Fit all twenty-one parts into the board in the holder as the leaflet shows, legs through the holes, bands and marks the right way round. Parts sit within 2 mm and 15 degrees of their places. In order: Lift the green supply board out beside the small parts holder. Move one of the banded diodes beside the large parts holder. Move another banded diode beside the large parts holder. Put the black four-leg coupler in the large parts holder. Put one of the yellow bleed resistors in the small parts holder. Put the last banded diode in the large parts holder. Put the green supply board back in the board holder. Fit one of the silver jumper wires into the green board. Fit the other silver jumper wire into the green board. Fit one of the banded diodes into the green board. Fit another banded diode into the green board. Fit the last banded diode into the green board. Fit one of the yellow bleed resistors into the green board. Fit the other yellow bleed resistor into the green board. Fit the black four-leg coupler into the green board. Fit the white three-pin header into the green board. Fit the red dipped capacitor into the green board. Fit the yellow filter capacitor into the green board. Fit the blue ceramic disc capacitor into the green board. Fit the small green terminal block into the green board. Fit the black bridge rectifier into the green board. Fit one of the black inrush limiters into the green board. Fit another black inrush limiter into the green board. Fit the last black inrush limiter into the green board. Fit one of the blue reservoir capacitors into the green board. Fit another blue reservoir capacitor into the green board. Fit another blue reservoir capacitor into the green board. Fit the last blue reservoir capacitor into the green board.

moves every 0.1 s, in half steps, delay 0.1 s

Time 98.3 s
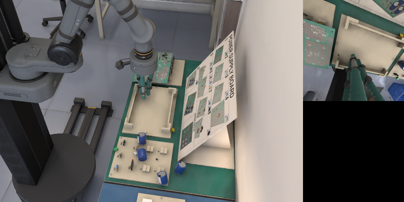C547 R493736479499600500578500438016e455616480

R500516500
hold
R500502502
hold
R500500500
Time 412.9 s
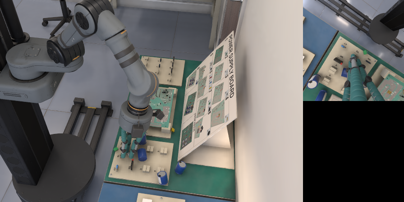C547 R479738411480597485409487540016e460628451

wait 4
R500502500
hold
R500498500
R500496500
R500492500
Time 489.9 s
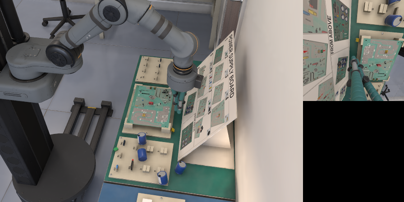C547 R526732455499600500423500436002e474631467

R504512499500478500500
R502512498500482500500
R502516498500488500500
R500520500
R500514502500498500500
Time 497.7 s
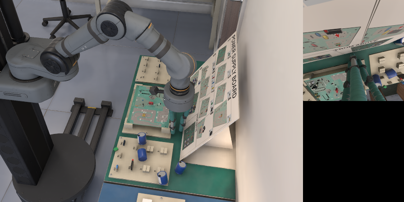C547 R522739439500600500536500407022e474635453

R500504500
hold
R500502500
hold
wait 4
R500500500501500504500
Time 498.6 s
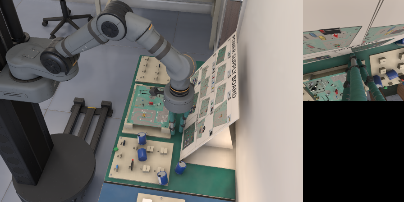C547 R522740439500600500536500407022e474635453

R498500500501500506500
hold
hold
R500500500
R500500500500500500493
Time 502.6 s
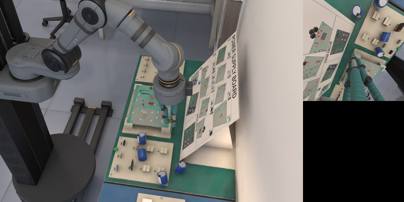C547 R517724435508600504443508418017e463625454

R489500493506536499500
R487500494504536497500
R487500494504536497500
R489500493506534499500
R489500491506534499500
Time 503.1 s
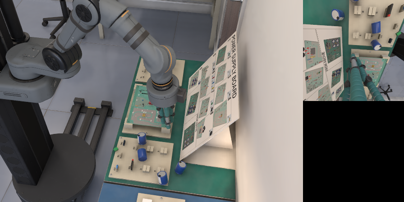C547 R514724433511599506419513443017e460623453

R489500493506536497500
R487500496506536497500
R487498494506536499500
R487500492508536499500
R487500492508536499500
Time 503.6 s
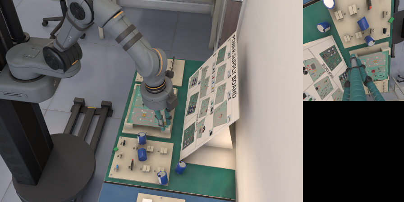C547 R510724431515599507405516475017e456621453

R487500492506534499500
R489500493506534499500
R487500494508534499500
R487500494508534499500
R487500492508536501500
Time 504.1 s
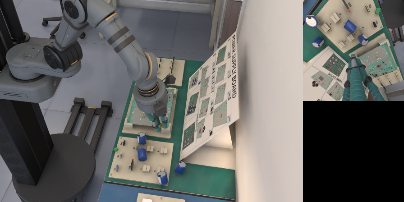C547 R507724429519598509402518510017e453620452

R487500494508536501500
R487500492508534499500
R487500492510534499500
R487500492510536499500
R489500493508532501500
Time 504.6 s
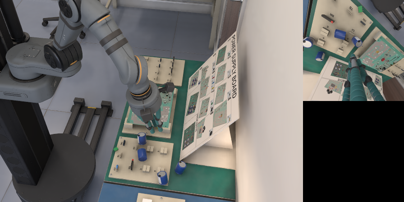C547 R503724427522597510411516544017e450619452

R492500497506518501500
R498500498502506500500
hold
hold
R494500499504514499500
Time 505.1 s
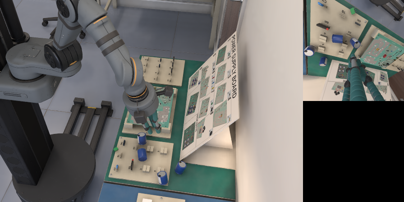C547 R502724426524597511417514554017e449619451

R489500493508530501500
R487498492510536501500
R487500492512536498500
R487500494512534498500
R487500492510534501500
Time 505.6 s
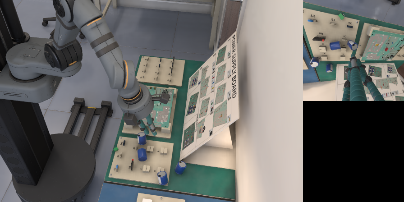C547 R499724424527596512436509577017e447618451

R487500492510534503500
R487500494512534500500
R487500492512534500500
R485500492512534500500
R487500492512534500500
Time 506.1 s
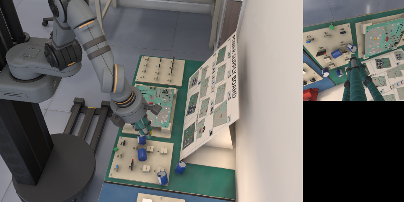C547 R496724422530594513465499593017e444618449

R487500492512534500500
R487500494514534502500
R487500494514532502500
R487500492512532500500
R487500492512534500500
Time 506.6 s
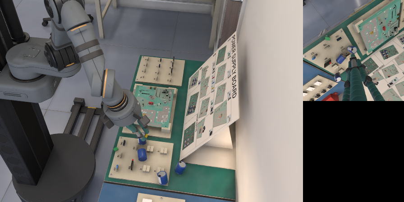C547 R492724420534593514496486599017e442618448

R487498494514534502500
R487500494514532502500
R487500492514532500500
R487500492514532502500
R487500494514532502500
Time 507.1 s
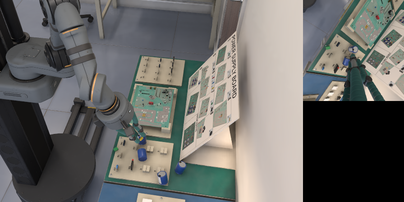C547 R488724418537592515528473592017e439618446

R489500493516532502500
R487500494516534502500
R487500492516534502500
R487500494516532502500
R487500494516532502500
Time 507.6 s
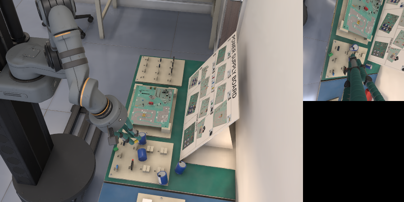C547 R485724416540590517556461573017e437618444

R489500493516532502500
R489500493516530502500
R487500492516530502500
R487500492516532502500
R489498493516532502500
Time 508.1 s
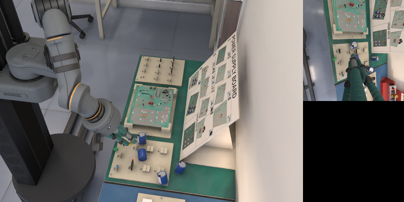C547 R481724414544588518575453546017e434618441

R489498495519532503500
R489500493519530503500
R489502491518530502500
R489502493518532502500
R489502495519532503500
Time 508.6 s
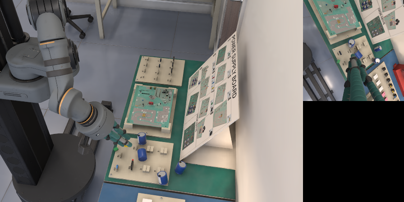C547 R478724412547586519586450513017e432619438

R489504495519530503500
R491506493519530503500
R491506493519530503500
R491508495518530502500
R492510497518530502500
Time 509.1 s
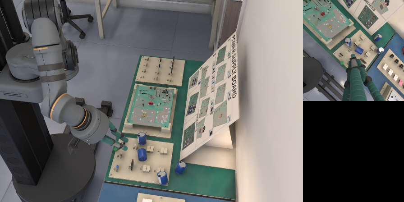C547 R476725410550584520586454478017e430620435

R491510495521528503500
R494512497519526503500
R495514497517526504500
R496514499516524502500
R496514499514520502500
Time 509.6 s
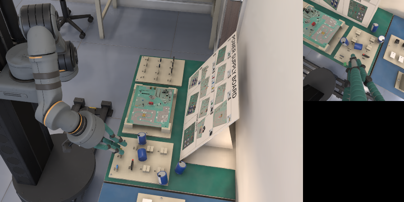C547 R474728409553582521577463449017e428622431

R496514499512518502500
R498514498510514503500
R500508500506508501500
R500502500
hold
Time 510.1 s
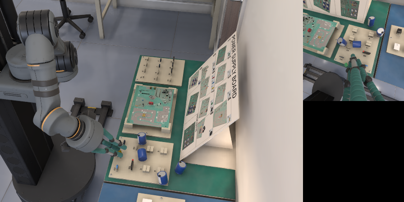C547 R473731409555581522571470436017e427624427

R500500500
hold
R500506500502504500500
R500512500504506501500
R500516500
R500516500
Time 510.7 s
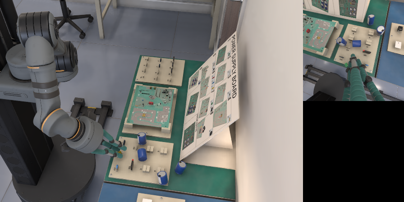C547 R473733409555581522569471434017e427624426

R500510500
hold
hold
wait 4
R500500500500502498500
R502502498499504496500
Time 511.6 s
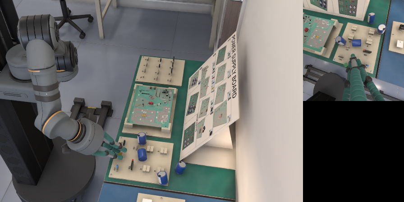C547 R473735409555581522569471434017e428626425

hold
hold
hold
hold
R500500500500500500505
hold
